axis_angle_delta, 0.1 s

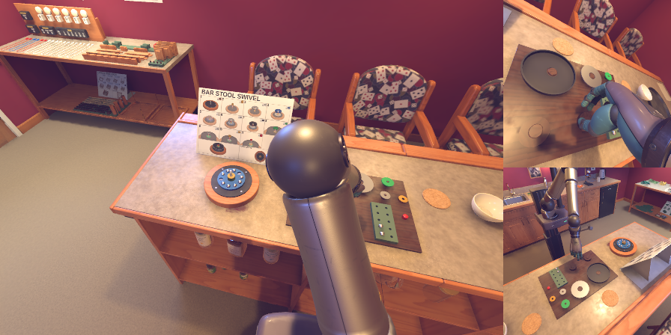R 555 -20 109, -2 1 -100, 86 -50 -2, 22, tips 15 28 124, 24 66 125, 7 66 125, -10 41 66, -21 39 60. Base. Camera 20 172 774, 67 15 -73, 22 -98 0

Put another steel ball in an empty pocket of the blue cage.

position: -1.4 -6.7 -0.4; rotation: -0.08 -0.11 -0.99 5.0; gripper: 2.3; thumb: 0.0 0.0 0.0; index: 0.0 0.0 0.0; middle: 0.0 0.0 0.0; little: -0.1 0.0 0.0
